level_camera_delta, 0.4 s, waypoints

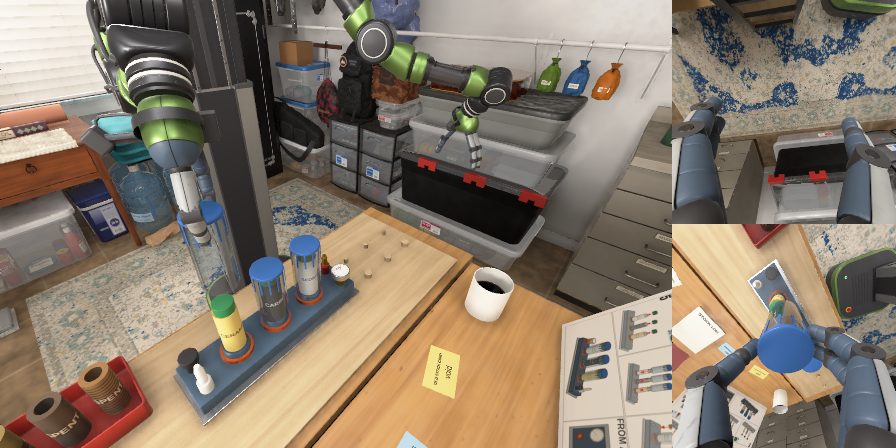R -175 228 325, 0 100 1, -34 -1 94, 48, tips 0 -32 145, 12 33 147, -12 33 146. L 388 413 940, 0 100 0, -55 0 84, 126, tips 0 75 145, 12 -74 147, -12 -74 147. Base. Camera 1383, 0 59 81, 100 1 0

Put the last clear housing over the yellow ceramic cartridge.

R499512482500495500485t500515496i500486497m500486497 L500500501 B500500500
